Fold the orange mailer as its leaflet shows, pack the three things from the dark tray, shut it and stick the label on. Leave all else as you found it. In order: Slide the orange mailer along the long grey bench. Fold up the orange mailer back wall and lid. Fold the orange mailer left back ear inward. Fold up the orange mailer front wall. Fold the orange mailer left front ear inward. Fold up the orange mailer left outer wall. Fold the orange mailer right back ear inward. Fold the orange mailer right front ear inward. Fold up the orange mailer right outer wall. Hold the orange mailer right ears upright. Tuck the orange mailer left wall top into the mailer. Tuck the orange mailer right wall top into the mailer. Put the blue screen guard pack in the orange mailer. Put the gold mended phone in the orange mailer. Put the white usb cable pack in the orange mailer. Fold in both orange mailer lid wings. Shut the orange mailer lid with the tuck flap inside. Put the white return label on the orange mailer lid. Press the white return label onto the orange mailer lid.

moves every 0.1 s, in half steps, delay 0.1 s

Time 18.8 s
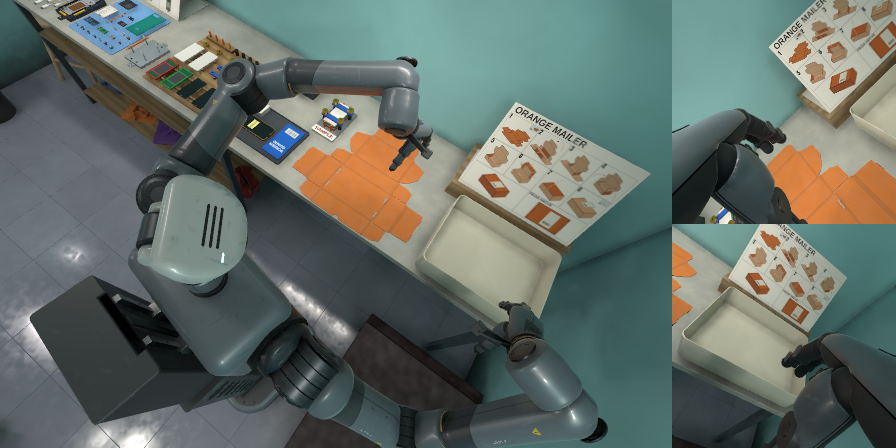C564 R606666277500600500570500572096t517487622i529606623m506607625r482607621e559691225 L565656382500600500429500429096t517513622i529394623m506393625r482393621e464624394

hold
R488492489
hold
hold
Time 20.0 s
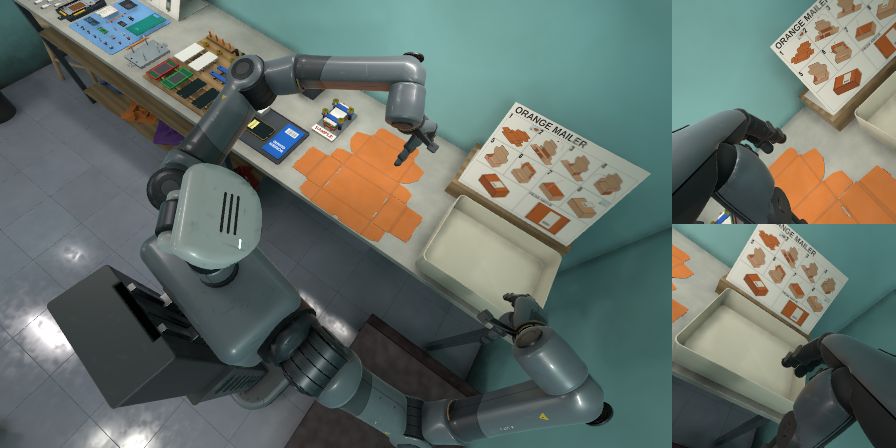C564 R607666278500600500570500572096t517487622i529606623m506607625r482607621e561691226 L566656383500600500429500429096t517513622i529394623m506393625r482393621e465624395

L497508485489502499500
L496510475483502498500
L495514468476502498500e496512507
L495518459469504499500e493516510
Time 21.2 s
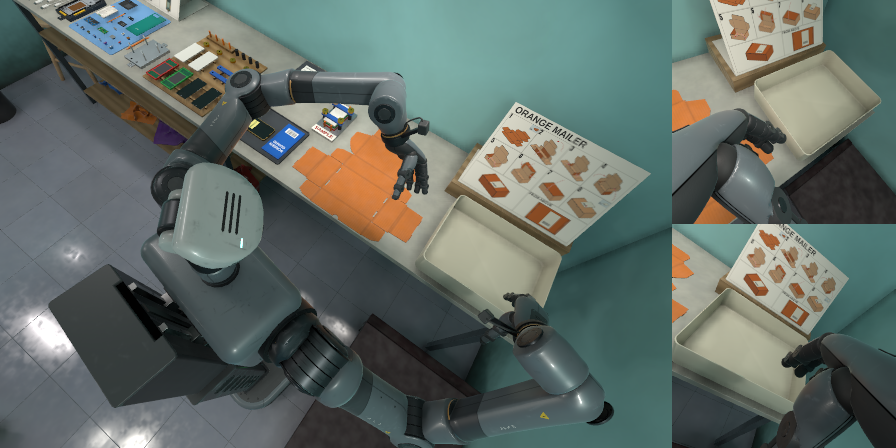C564 R607666278500600500570500572096t517487622i529606623m506607625r482607621e561691226 L559655348504558419428445457096t517513622i529394623m506393625r482393621e458640403

L476434460414490508500e471554516
L477420479410488510500e470556513
L480410503406484515500e466558511
L489400533395478521500e463558509
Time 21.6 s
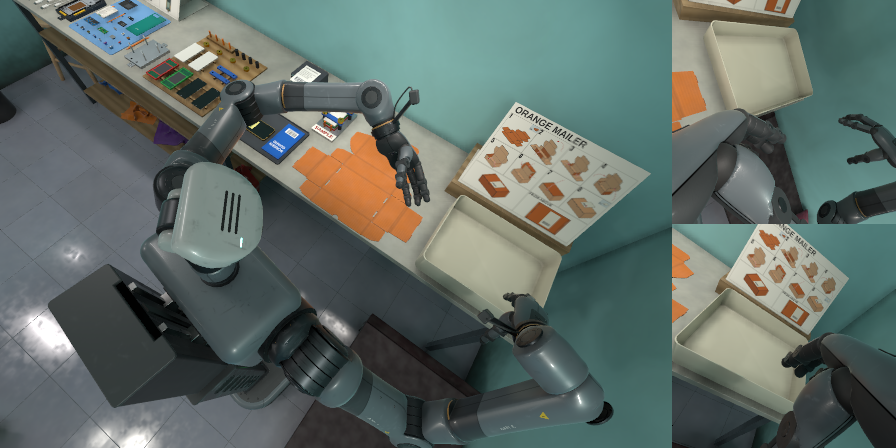C564 R607666278500600500570500572096t517487622i529606623m506607625r482607621e560691226 L555639342509506401434425490096t517513622i529394623m506393625r482393621e454648405

L496394566385474526500e458562507
L501398603377472533500e455566503
L503416636371474541500e454572497
L503442657365480547500e454570493
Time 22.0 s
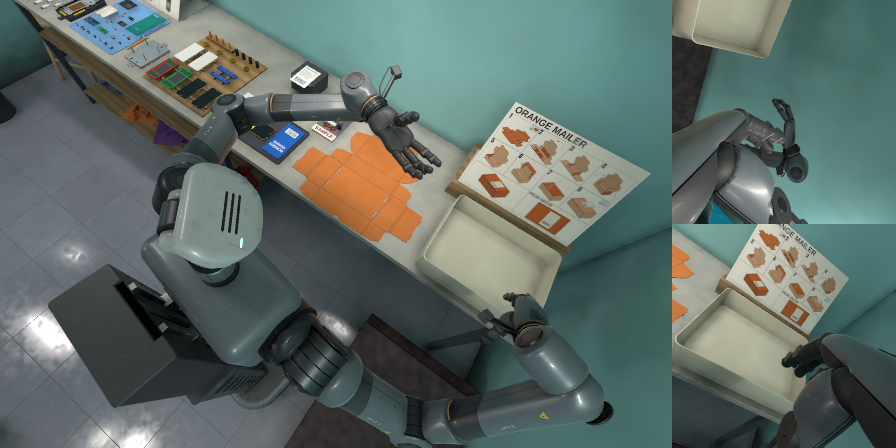C564 R607666278500600500570500572096t517487622i529606623m506607625r482607621e561691226 L556612364538429442450431552096t517513622i529394623m506393625r482393621e443664406

L501472669361490550500e456566490
L498506672359498551500e458566486
L494540665360504549500e458564482
L489572649361512547500
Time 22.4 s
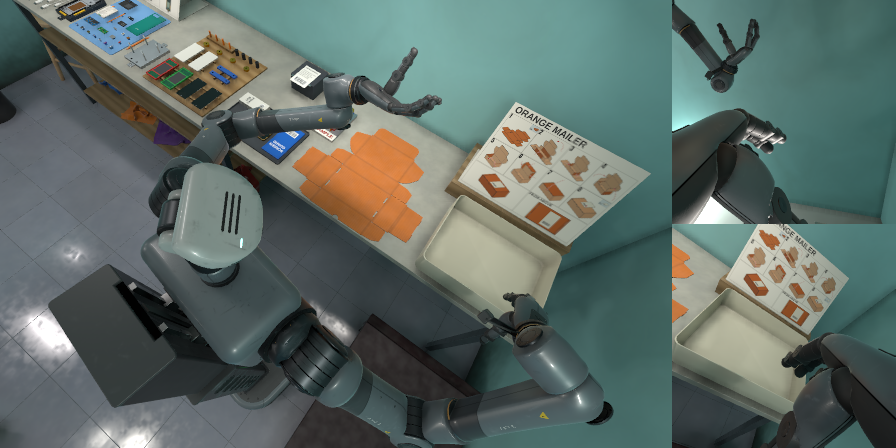C564 R607666278500600500570500572096t517487622i529606623m506607625r482607621e561691226 L557612402569431522463494593096t517513622i529394623m506393625r482393621e433677404

L483600627361518545500
L478618599366520541500
L474624572371522537500
L472626546379522534500
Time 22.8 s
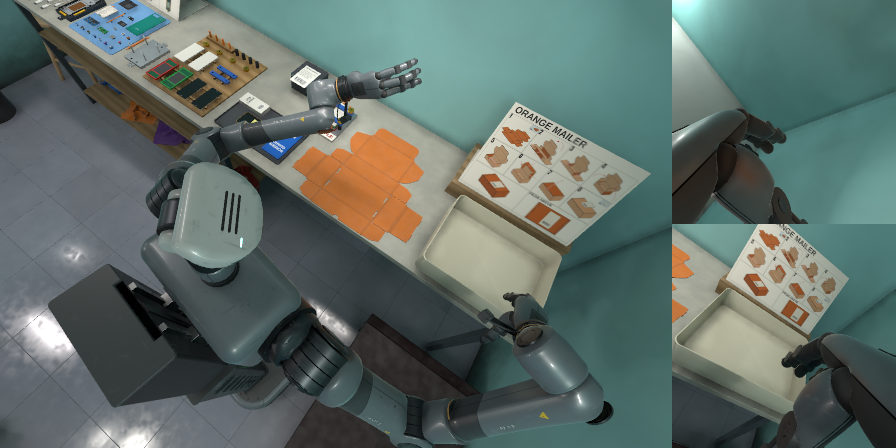C564 R607666279500600500570500572096t517487622i529606623m506607625r482607621e561691226 L554635424586488550467561572096t517513622i529394623m506393625r482393621e426686400

L470630529396518541500e451518482
L468624521422512551500e451496494
L463612514449506556500e457478504
L458600511465504556500e461468508
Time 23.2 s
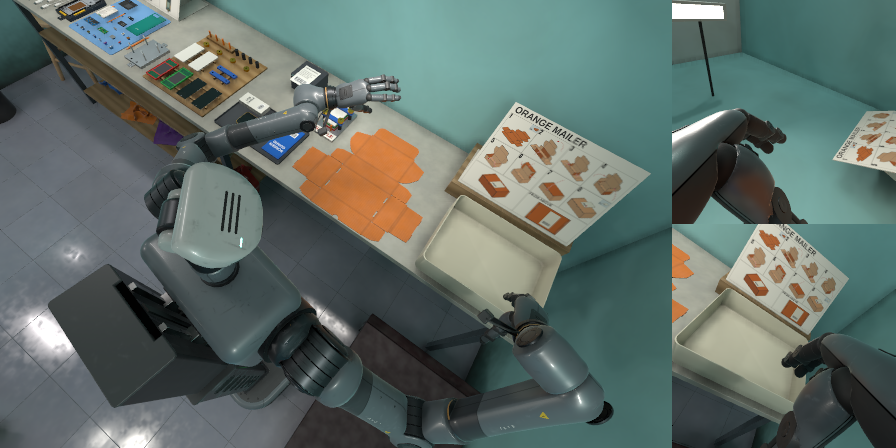C564 R607666278500600500570500572096t517487622i529606623m506607625r482607621e561691226 L547664429584547528447581524096t517513622i529394623m506393625r482393621e415690396

L453588506471504553500e465464510
L449576502474502547500e470466509
L446564498478502545500e474470506
L450552496481504540500e478470506
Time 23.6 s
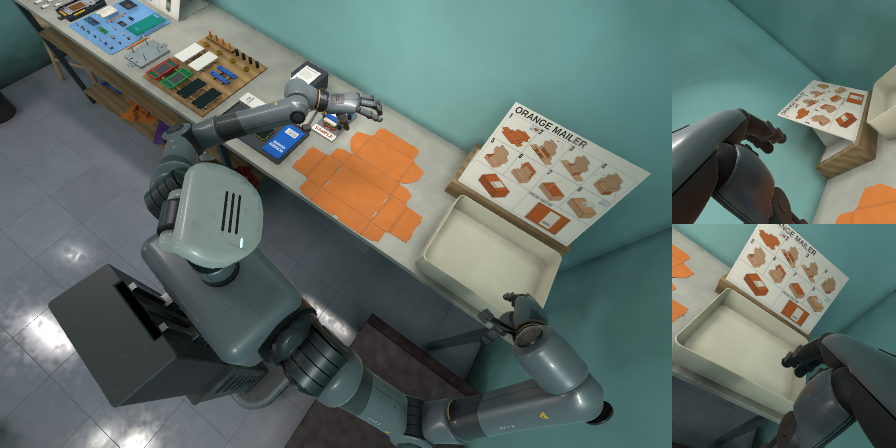C564 R607666278500600500570500572096t517487622i529606623m506607625r482607621e561691226 L536684430560578514420560510096t517513622i529394623m506393625r482393621e408683398

L454544493482502533500
L459534491486502526500
L465526493489502521500
L473516495490502518500
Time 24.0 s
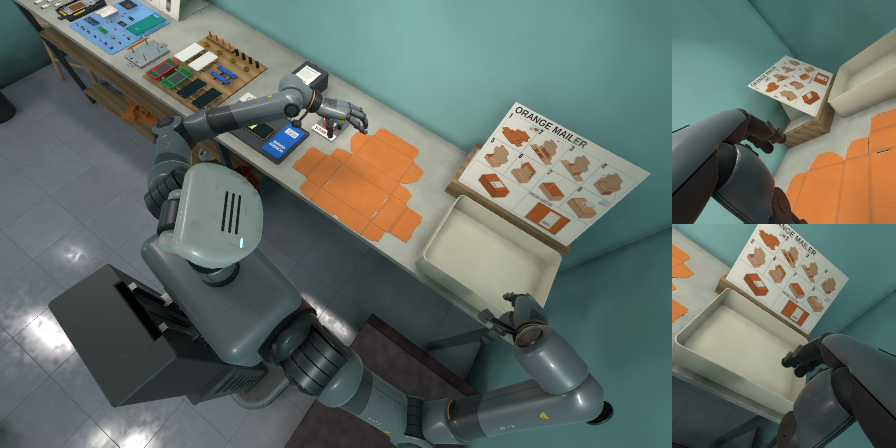C564 R607666278500600500570500572096t517487622i529606623m506607625r482607621e561691226 L525693428541591502409541505096t517513622i529394623m506393625r482393621e403678399

L481510497493500512500
hold
L498502499
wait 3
R500498504499496497500
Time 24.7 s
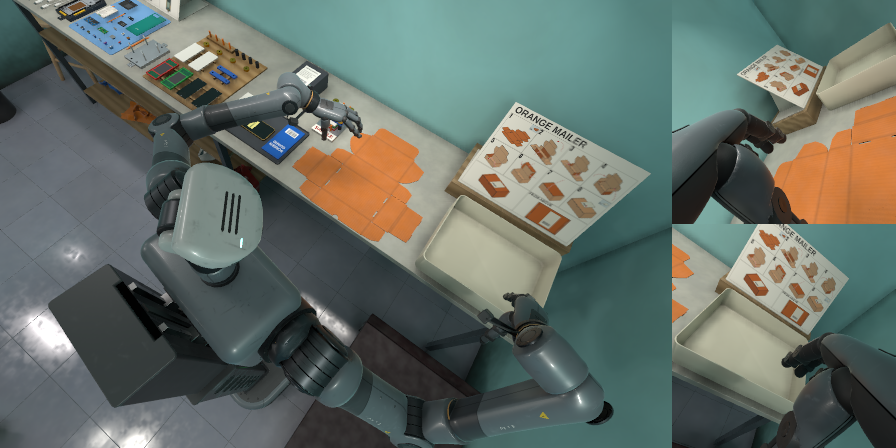C564 R607666278500600500570500572096t517487622i529606623m506607625r482607621e561691226 L522695427534594498406534504096t517513622i529394623m506393625r482393621e402675399

R500496513498492495500
R498494524499486490500e502494496
R498494533499478486500e501492494
R497492544499472481500e504492497
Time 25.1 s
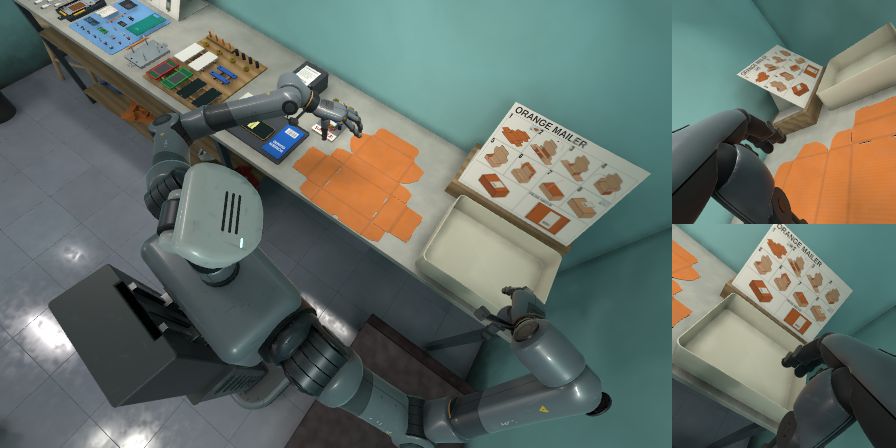C564 R607665283507600499561497579096t517487622i529606623m506607625r482607621e561690226 L522695427534594498406534504096t517513622i529394623m506393625r482393621e402675399

R494490553501466478500e505490498
R490490565500460475500e506488497
R482490575500456470500e507484495
R476490582503450470500e507484495
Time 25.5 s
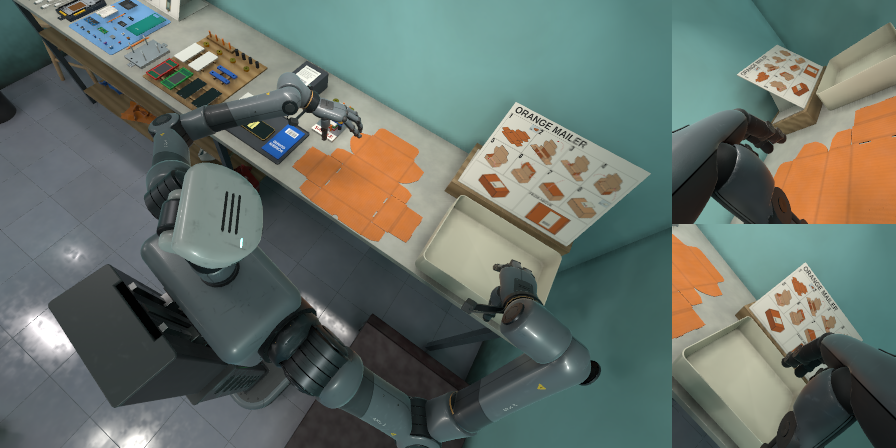C564 R605663295522598502539489591096t517487622i529606623m506607625r482607621e562688225 L522695427534594498406534504096t517513622i529394623m506393625r482393621e402675399

R467492589504446468500e507482495
R459494596507444467500e507480495
R448496599509442466500e507480495
R439498599513440468500e507480492
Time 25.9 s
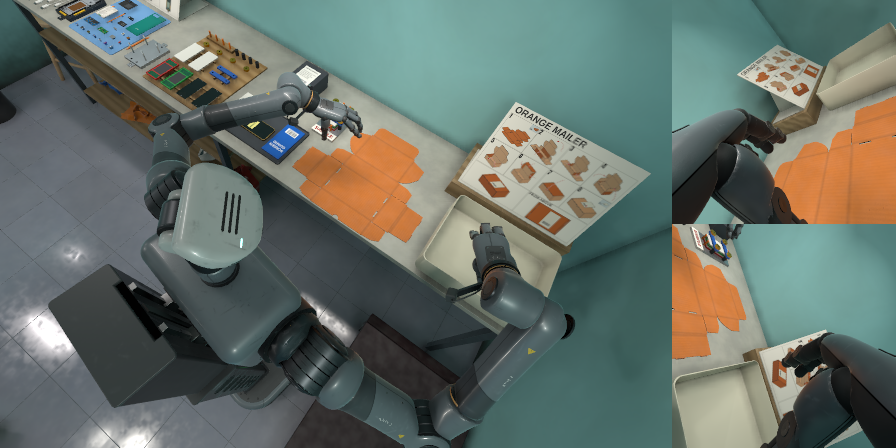C564 R598662315541590518497482598096t517487622i529606623m506607625r482607621e564683224 L522695427534594498406534504096t517513622i529394623m506393625r482393621e402675399

R430502599516440470500e507478492
R423506595522442473500e506478494
R421508587525446475500e505476491
R423508579528452479500e505474491
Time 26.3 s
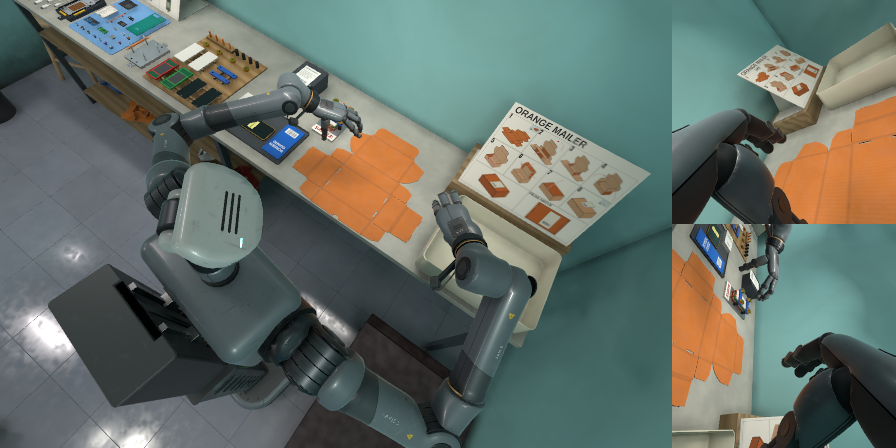C564 R581662339544574551448475581096t517487622i529606623m506607625r482607621e566676222 L522695427534594498406534504096t517513622i529394623m506393625r482393621e402675399

R427508572532460483500e505474491
R436506563536470488500e502476492
R450498555539480492500e503478495
R468486546540492497500e504480497
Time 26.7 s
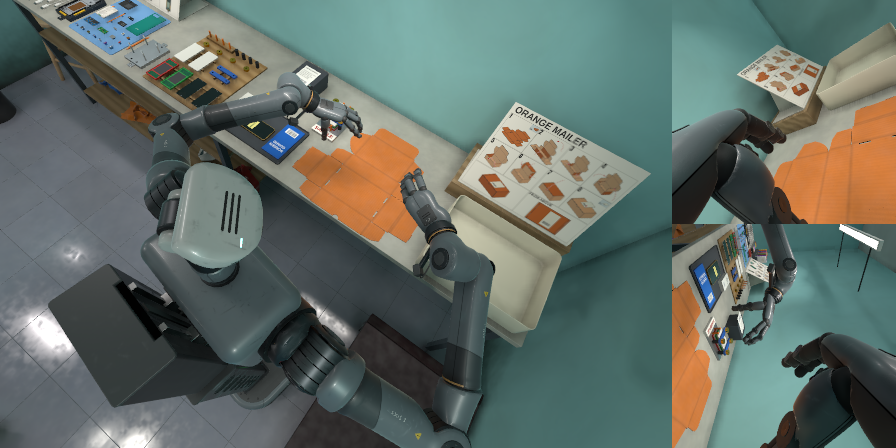C564 R567662353536554576429463560096t517487622i529606623m506607625r482607621e568670221 L522695427534594498406534504096t517513622i529394623m506393625r482393621e402675399

R488476539540504501500e504490505
R511468534538516505500e505494507
R533470527530526507500e508496511
R551482523519532511500e509500516
